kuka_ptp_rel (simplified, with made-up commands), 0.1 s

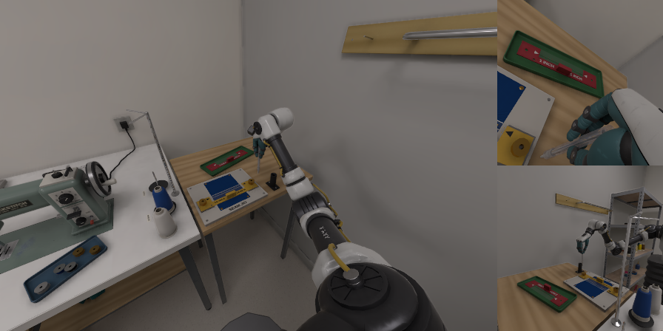R joints 43 41 90 34 -96 8, 542 -492 171, 0 0 -100, 98 -20 0, 2, tips 15 38 124, 24 56 126, 7 55 125, -10 43 56, -22 42 51. Torso joints 443. Base. Head -38 35. Camera 63 -59 566, 65 -50 -58, -61 -79 0

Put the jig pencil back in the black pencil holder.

PTP_REL {A1 -2.20, A2 3.58, A3 0.72, A4 2.33, A5 1.37, A6 2.53}
GRIP(0.0)
